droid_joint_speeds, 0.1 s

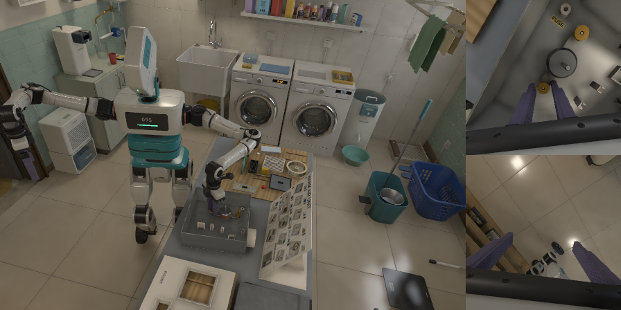R joints 141 58 -127 86 -67 101 -104, 450 -409 269, 0 0 -100, -82 -58 0, 128. L joints 73 67 -77 107 -97 89 164, 429 345 34, 0 0 -100, 82 57 0, 33. Torso joints 360. Base. Camera 1364 372 1105, -79 4 -61, 0 100 7

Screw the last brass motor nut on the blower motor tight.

[0.00, 0.00, 0.00, 0.00, 0.00, 0.00, 0.00, 0.00, 0.00, 0.00, 0.00, 0.00, 0.00, 0.00, 0.00, 1.00, 0.000, 0.000, 0.000, 0.00]
